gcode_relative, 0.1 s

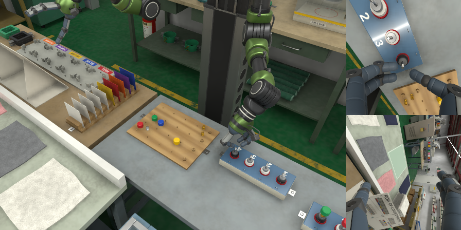R 648 -363 402, 87 -22 -44, 43 -11 90, 126, tips 0 -75 146, 12 74 147, -12 74 147. L 463 383 83, 0 0 -100, 88 -47 0, 20, tips 0 19 130, 12 -18 131, -12 -18 131. Base. Camera 1138 626 897, -56 -45 -69, -61 79 -1

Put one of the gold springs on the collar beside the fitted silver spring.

T2 G91 G1 X0.1 Y0.2 Z6.4 A0.0 B0.0 C0.0 S20.2
